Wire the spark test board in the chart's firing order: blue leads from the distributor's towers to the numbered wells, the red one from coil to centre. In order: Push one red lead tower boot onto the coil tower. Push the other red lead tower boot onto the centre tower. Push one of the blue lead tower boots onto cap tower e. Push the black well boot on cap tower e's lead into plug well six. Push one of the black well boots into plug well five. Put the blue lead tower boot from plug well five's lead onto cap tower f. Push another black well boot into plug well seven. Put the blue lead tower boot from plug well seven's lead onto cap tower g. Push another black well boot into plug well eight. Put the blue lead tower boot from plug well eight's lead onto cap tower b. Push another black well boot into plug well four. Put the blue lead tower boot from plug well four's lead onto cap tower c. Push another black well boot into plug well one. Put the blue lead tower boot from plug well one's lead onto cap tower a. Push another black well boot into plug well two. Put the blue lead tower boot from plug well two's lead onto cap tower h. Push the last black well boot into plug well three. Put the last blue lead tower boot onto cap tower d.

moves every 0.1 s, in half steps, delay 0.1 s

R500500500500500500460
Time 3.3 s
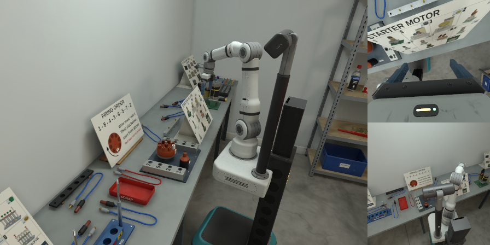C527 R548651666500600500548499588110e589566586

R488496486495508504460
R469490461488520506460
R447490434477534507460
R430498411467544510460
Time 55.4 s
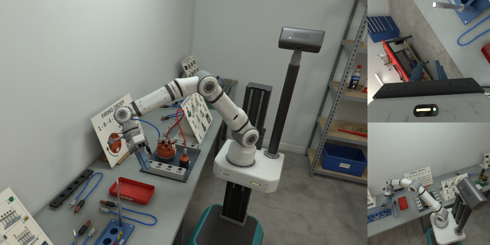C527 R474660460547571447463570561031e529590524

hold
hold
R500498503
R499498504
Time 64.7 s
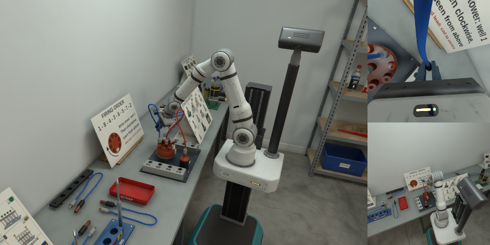C527 R472695607455586525452453575013e553573568

R512498507493506512500
R523500503488508516500
R530500503481510521500
R535500504477512523500
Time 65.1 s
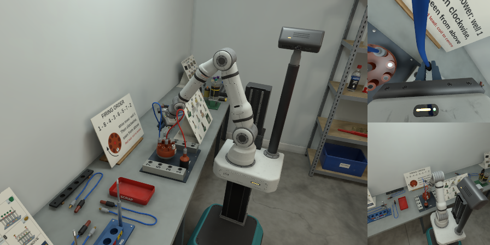C527 R475694609448582523461454580013e557572569

R543504503470516520500
R556510500462520516500
R564516496457520510500
R563522493456520504500
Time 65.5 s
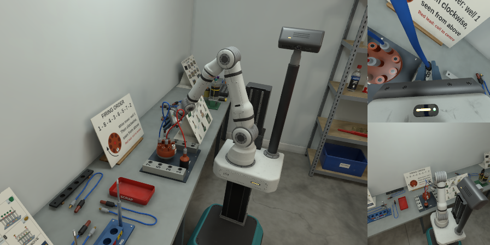C527 R485695609439578511477469592013e562571573

R556524492461518498500
R549522495466516495500
R538524496475512496500
R525524497482508497500
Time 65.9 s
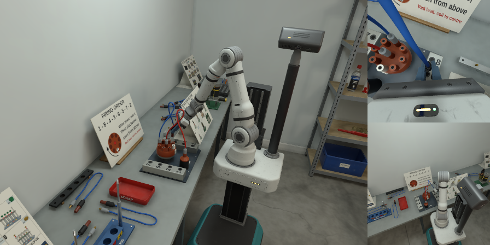C527 R496700608440580498488494599013e563572578

R512518497
R506508499497502498500
hold
hold
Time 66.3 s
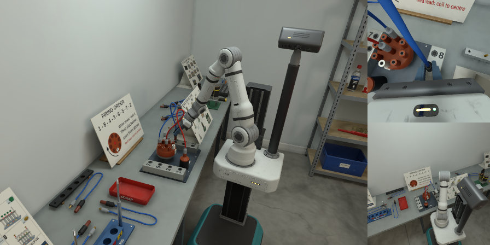C527 R499703607441581495491500600016e563573580

R499508502
R497516500
R497518500
R499514502
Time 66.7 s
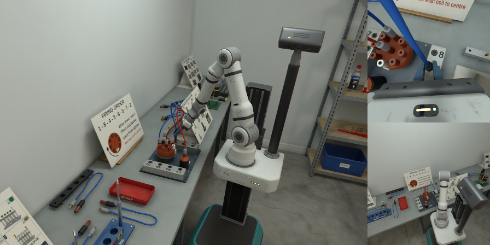C527 R498705607441581495491500600019e560574581

R500514500
R500514500
R500510500499500502500
hold
